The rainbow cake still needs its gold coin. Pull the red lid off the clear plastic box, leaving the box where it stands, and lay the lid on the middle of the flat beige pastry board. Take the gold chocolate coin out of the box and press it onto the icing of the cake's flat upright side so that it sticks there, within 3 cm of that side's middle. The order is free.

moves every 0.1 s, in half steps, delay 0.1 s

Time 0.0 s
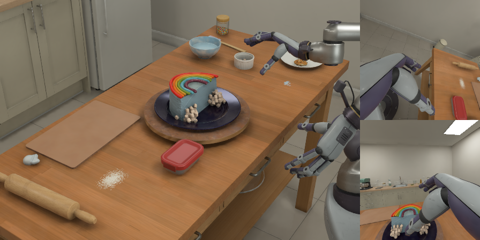C533 R569693653417556502467449579106t516488636i528615637m506616638r482616634 L580697527439559553530455584105t517512636i528385637m506384638r482384634

hold
Rm500498500
Rm500480500r501490502
Rm500458495r504459498
Rm500437476r506431479
Rm500443461r505433459
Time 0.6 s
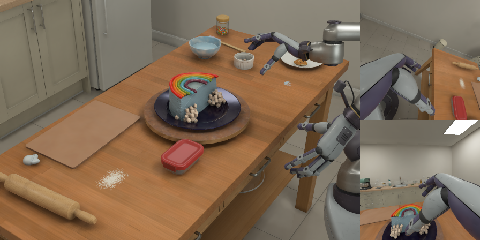C533 R569693653417556502467449580088t516488636i528615637m505571631r486572631 L580697527439559553530455584105t517512636i528385637m505384638r482384634

Rm500466468r503461465
Rr501485475
Rm500497495r500495488
Rr500497493
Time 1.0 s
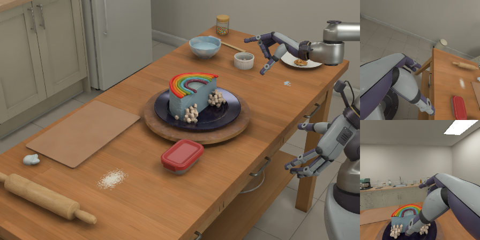C533 R569693653417556502467449580072t517488636i528615637m505537600r489533593 L580697527439559553530455584105t517512636i528385637m506384638r482384634

Rr500499497 Lt508496501i500496499m500499500
Lt540471501i501489495m500488499r500496499
Lt563438485i503473485m500473494r498484494
Lt553412463i504466476m500458482r497470485
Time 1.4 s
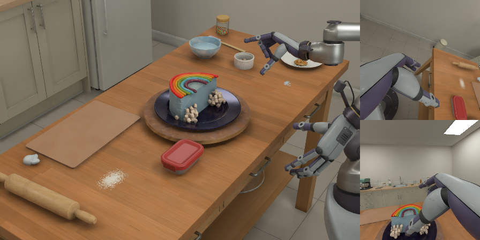C533 R569693653417556502467449580072t517488636i528615637m506537599r489531588 L580697527439559553530455584103t545496638i529377634m506377637r482381633

Lt510406449i504470475m500461477r497471483
Lt484435461m500479485r498478485
Lt477468482m500490490r499488489
Lt485490496m500495494r499491491
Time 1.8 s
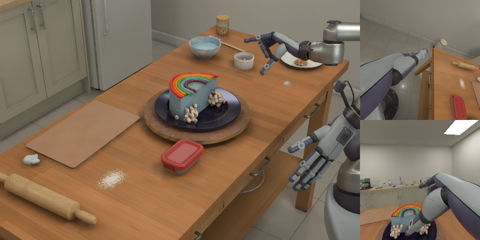C533 R569693653417556502467449580072t517488636i528615637m506537599r489531588 L580697527439559553530455584036t569390584i533342607m505334615r478346613

Lt492495498i500499499r499494493
R497502499500498500500 L499502503499502505500
R493506495501496502500 L499508505494504513500
R489510493500494504500 L497512506490508519500
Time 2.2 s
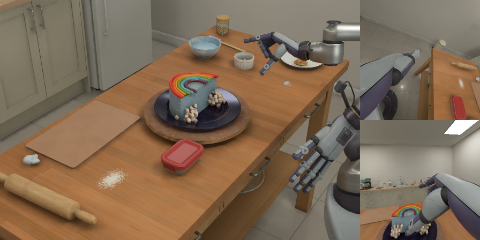C533 R568693652417556501466449579072t517488636i528615637m506537599r489531588 L579698528437557553534458584033t562386582i533341606m506330611r478340606

R486512492500490504500 L496516509489510525500t501500500
R484514488499488503500 L497518511488512528500
R481516488498488501500 L498520513488514528500t501501500
R479516487498488501500 L497522511487516530500t499500500
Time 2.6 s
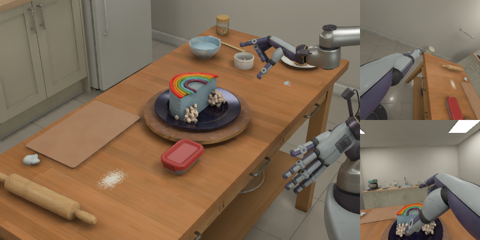C533 R565696650416554494461448577072t517488636i528615637m505537599r489531588 L579701530432550554547472584034t563386582i533341606m505330611r478340606

R476518486497486499500 L496522514487520530500t497499500
R474520483496484498500 L495522515490522527500t498499500
R472520484496482498500 L494524513490522527500t499499500
R472520484495484496500 L494526513492522526500t501500500
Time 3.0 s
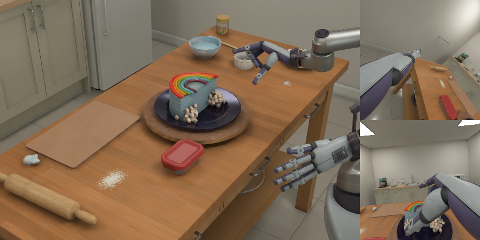C533 R559700646418555482451451572072t517488636i528615637m505537599r489531588 L578706534432538563566493575033t561386582i533341606m506330611r478340606

R472520484494484494500 L493528516492526523500t499500500
R472518484494484494500 L489522520495528519500t499500500
R471518482494484494500 L484514525497530518500
R471518482493486492500 L478500529501530518500
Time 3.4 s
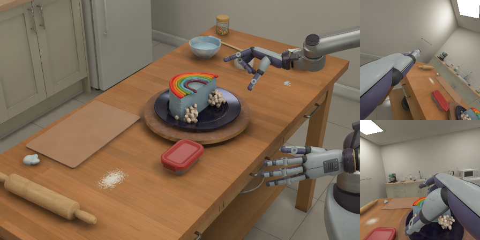C533 R553705642424558469440457567072t517488636i528615637m505537599r489531588 L576711539442531575581508559033t561386582i533341606m505330611r478340606

R469520483494486490500 L469484534506532515500
R470520485494486490500 L463484535505532509500
R472518484493488488500 L463496533500532504500
R472518484493488488500 L470516531495532496500
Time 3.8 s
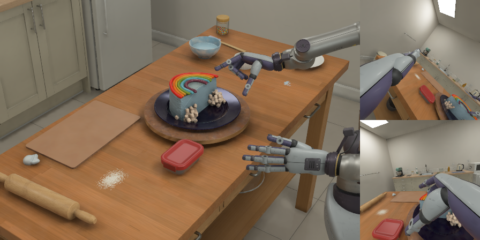C533 R547709637433562459430466562072t517488636i528615637m506537599r489531588 L569709548462526589592513536033t561386582i533341606m506330611r478340606

R471520482495488487500 L475536528490530490500
R471522482495488487500 L480548525485528486500
R469520483495490484500 L488556523483526482500
R469518483495492484500 L495562519480522481500
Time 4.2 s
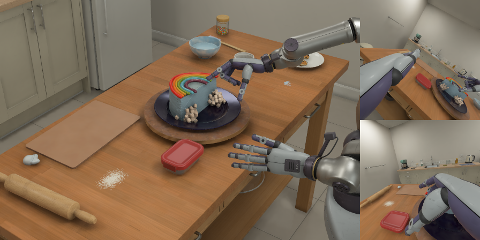C533 R541714634443566452422475558072t517488636i528615637m505537599r489531588 L567718553483536592599506516033t561386582i533341606m505330611r478340606

R469520479497494483500 L499564519478520482500
R471520478499494482500 L506562518478520482500
R469524479499496482500 L507564517477522481500
R470522480500498484500 L507558519475520484500
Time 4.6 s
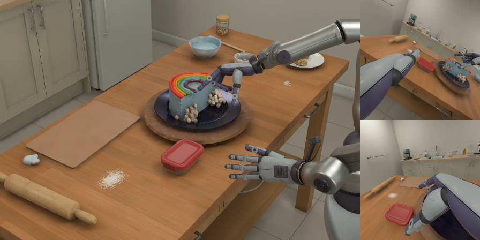C533 R534719629456573447416488553072t517488636i528615637m505537599r489531588 L569735557507554584600491497033t561386582i533341606m505330611r478340606

R470524480503498485500 L498548524472520488500
R470524480503500485500 L493538527472520491500
R470526480504500484500 L486534529469518495500
R470524480505502485500 L487532533469518499500
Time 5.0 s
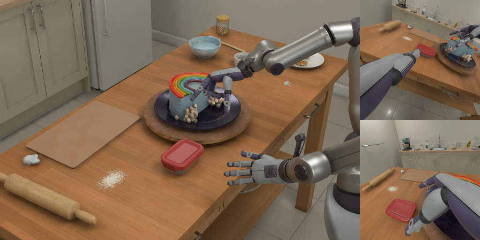C533 R529724625465578448415497552072t517488636i528615637m505537599r489531588 L569744562522568570598482487033t561386582i533341606m505330611r478340606

R470526480505504485500 L487530533469516502500
R476524482505504488500 L488526528470514504500
R481518488505502493500 L490518519478510506500
R485514490506502494500 L491514517483508507500
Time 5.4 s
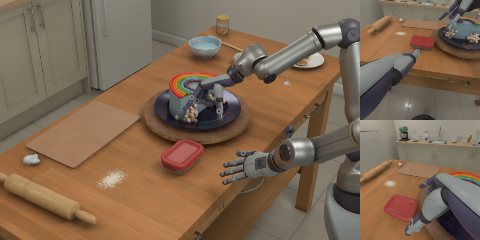C533 R523730621473584452416504554072t517488636i528615637m505537599r489531588 L567752568528583549596480479033t561386582i533341606m506330611r478340606

R485516490506504494500 L492516518483506507500
R483520487505504493500 L492520523479506512500
R478526482507506492500 L488528528475508517500
R478528482509506492500 L487532533473510520500
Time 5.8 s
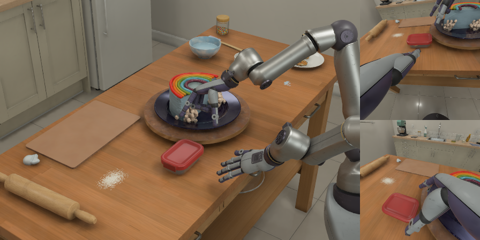C533 R519735618476587457418506557072t517488636i528615637m505537599r489531588 L564757572523592533596485477033t561386582i533341606m506330611r478340606

R481528483510506494500 L486532536474512522500
R483526487509506495500 L486532536475512524500
R485526490507506496500 L485534534478510526500
R488526491508506498500 L481534536484510528500
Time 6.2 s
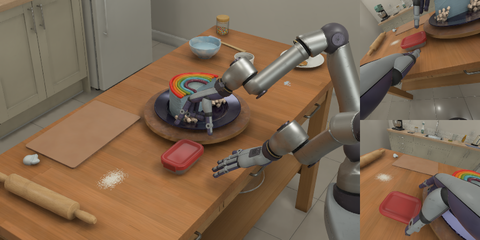C533 R515741616479591464421506562072t517488636i528615637m506537599r489531588 L561765579507599513596497471033t561386582i533341606m505330611r478340606

R490524490508504498500 L478536534488510528500
R491522492506504499500 L479532531492510526500
R493522492506504499500 L479530528497508523500
R494522494506504499500 L480526525501508518500
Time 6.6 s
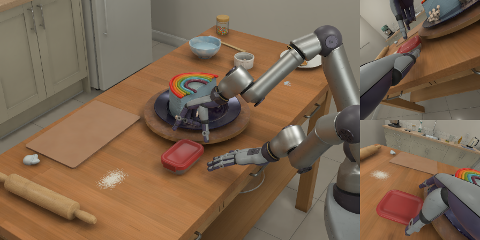C533 R513746614479593470424503564072t517488636i528615637m505537599r489531588 L555772586488599506592514463033t561386582i533341606m505330611r478340606

R495520496503502498500 L478522522504506514500
R498514497502502499500 L485514513503504510500
hold
R500500500500500500500 L500500500
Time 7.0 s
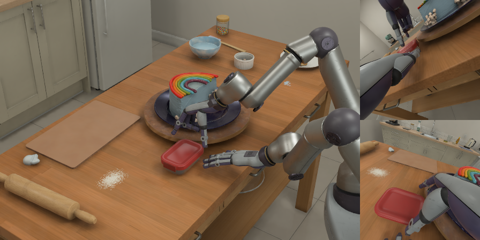C533 R513749614479594473425502566072t517488636i528615637m505537599r489531588 L552775589481598508590521461033t561386582i533341606m506330611r478340606

hold
hold
R502514499 L496510500
R503528498500502500500 L491520501500502500500
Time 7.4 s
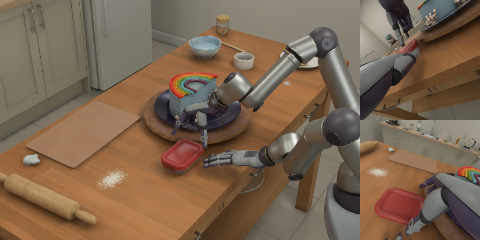C533 R513749614479594473425502566072t517488636i528615637m505537599r489531588 L552775589481598509590521461033t561386582i533341606m505330611r478340606

R502534496 L486520504
R499534494 L483516507
R497532495 L483510510
R498526497 L484506509
